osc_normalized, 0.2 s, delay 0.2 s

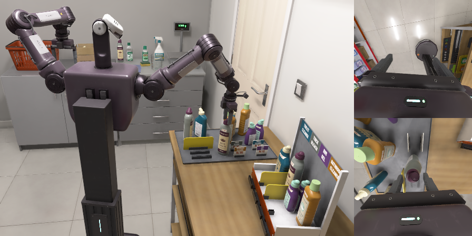R 316 -594 229, 0 0 -100, -95 -32 0, 55. L 414 356 478, 0 0 -100, 0 -100 0, 110. Base. Camera -1140 -447 959, 89 8 -45, 11 -99 3

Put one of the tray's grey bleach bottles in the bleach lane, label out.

[-0.002, 0.004, -0.002, 0.000, 0.000, 0.000, 0.00, 0.000, 0.000, 0.000, 0.000, 0.000, 0.000, -1.00, 0.000, 0.000, 0.000]
